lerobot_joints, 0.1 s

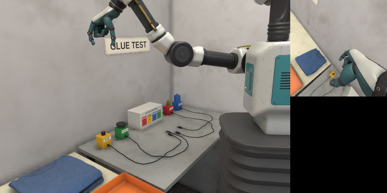R joints 94 -21 54 -15 -110 19, 630 -41 573, 3 4 -100, 99 -11 2, 51, tips 15 -1 124, 15 87 121, 6 44 74, -10 40 66, -22 39 60. Torso joints 403. Base. Camera 312 785 569, 18 -95 -25, -98 -17 -4
{"j1.pos": 93.8, "j2.pos": -20.8, "j3.pos": 53.7, "j4.pos": -14.7, "j5.pos": -109.9, "j6.pos": 18.8, "grip.pos": 53, "thumb_x.pos": 15.3, "thumb_y.pos": -0.7, "thumb_z.pos": 124.4, "index_x.pos": 15.2, "index_y.pos": 87.0, "index_z.pos": 121.4, "middle_x.pos": 6.3, "middle_y.pos": 43.7, "middle_z.pos": 74.5, "ring_x.pos": -9.9, "ring_y.pos": 40.2, "ring_z.pos": 66.2, "little_x.pos": -21.7, "little_y.pos": 39.5, "little_z.pos": 59.8, "t1.pos": 402.5, "forward.pos": 0.0, "left.pos": 0.0, "turn_left.pos": 0.0}

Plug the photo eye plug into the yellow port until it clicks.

{"j1.pos": 86.5, "j2.pos": -18.7, "j3.pos": 60.0, "j4.pos": -19.5, "j5.pos": -107.9, "j6.pos": 22.0, "grip.pos": 39, "thumb_x.pos": 15.3, "thumb_y.pos": 9.3, "thumb_z.pos": 116.4, "index_x.pos": 16.2, "index_y.pos": 75.2, "index_z.pos": 107.5, "middle_x.pos": 6.6, "middle_y.pos": 44.2, "middle_z.pos": 74.8, "ring_x.pos": -9.9, "ring_y.pos": 40.4, "ring_z.pos": 66.1, "little_x.pos": -21.5, "little_y.pos": 39.5, "little_z.pos": 59.7, "t1.pos": 402.5, "forward.pos": -0.1, "left.pos": -0.2, "turn_left.pos": 0.0}
